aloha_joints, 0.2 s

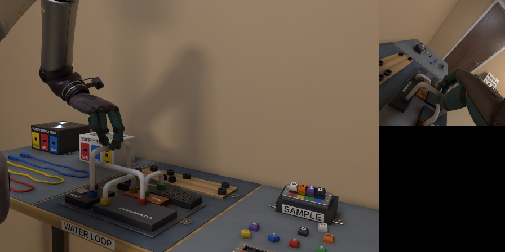R joints -24 49 32 96 119 -95 -24, 435 185 131, 7 -31 -95, 26 -91 31, 8, tips 15 36 125, 24 59 125, 6 59 125, -10 42 58, -22 41 53. Torso joints 691. Camera 20 -558 328, 65 74 -17, 75 -66 4
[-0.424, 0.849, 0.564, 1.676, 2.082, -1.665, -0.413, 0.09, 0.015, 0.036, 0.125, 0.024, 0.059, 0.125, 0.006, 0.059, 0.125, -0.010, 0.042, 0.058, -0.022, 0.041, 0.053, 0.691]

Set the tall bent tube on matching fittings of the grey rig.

[-0.427, 0.865, 0.559, 1.675, 2.076, -1.656, -0.401, 0.00, 0.017, 0.043, 0.122, 0.024, 0.056, 0.124, 0.006, 0.056, 0.124, -0.011, 0.042, 0.058, -0.021, 0.040, 0.053, 0.691]
